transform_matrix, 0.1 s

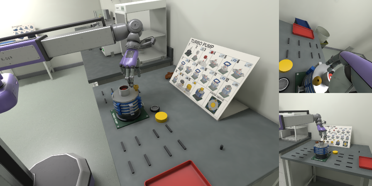R 657 -398 187, 0 -1 -100, -80 -60 0, 79, tips 17 -3 122, 20 98 120, 5 83 123, -9 31 78, -18 33 70. Base. Camera 359 -954 516, 41 73 -54, 83 -55 -11
matrix: 0.599 -0.801 0.001 0.657 -0.801 -0.599 -0.007 -0.398 0.006 0.003 -1.000 0.187; gripper: 0.079; thumb: 0.017 -0.003 0.122; index: 0.020 0.098 0.120; middle: 0.005 0.083 0.123; ring: -0.009 0.031 0.078; little: -0.018 0.033 0.070
base: 0.000 0.000 0.000

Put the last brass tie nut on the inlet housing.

gripper: 0.093; thumb: 0.016 -0.010 0.122; index: 0.024 0.103 0.119; middle: 0.007 0.105 0.123; ring: -0.009 0.031 0.077; little: -0.018 0.032 0.070
